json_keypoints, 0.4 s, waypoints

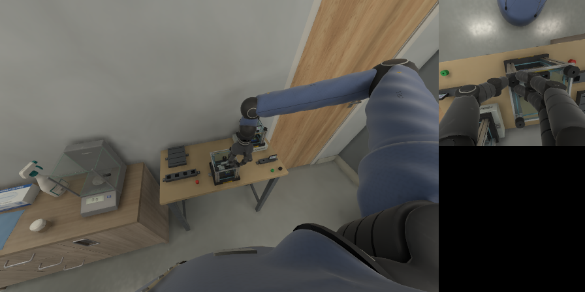R 580 -253 163, 1 5 -100, 22 97 6, 11, tips 0 -18 175, 15 17 177, -15 15 177. Base. Head -14 48. Camera 133 -28 861, 65 -16 -75, -25 -97 0
{"arm": {"points": [578.5, -259.3, 282.9, 576.9, -267.9, 162.2, 583.6, -237.6, 163.9], "thumb": [0.0, -17.7, 175.1], "index": [15.2, 16.6, 177.3], "middle": [-15.2, 15.1, 176.8]}, "base": [0.0, 0.0, 0.000], "head": [-0.250, 0.838]}

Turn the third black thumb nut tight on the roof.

{"arm": {"points": [572.2, -254.9, 284.1, 570.3, -256.9, 163.7, 586.7, -245.6, 164.9], "thumb": [0.0, 4.5, 164.2], "index": [15.2, -3.2, 168.5], "middle": [-15.2, -2.8, 169.4]}, "head": [-0.249, 0.838]}
